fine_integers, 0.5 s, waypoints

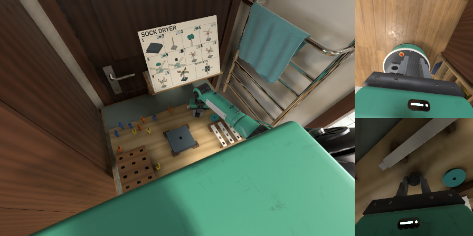R 579 -366 829, 1 1 -100, -40 -92 -1, 31. L 5 401 704, 0 0 -100, 100 3 0, 30. Base. Head -23 57. Camera 116 -29 1636, 50 -22 -84, -40 -92 0
57936,-36640,82900,-30613,6388,-34,3055,482,40146,70418,-21894,-22524,48,2998,0,0,0,-4071,9900

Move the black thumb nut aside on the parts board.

57932,-36661,82840,-30673,6400,49,4354,438,40141,70417,-21828,-22547,8,2998,1,34,-2,-3998,9901
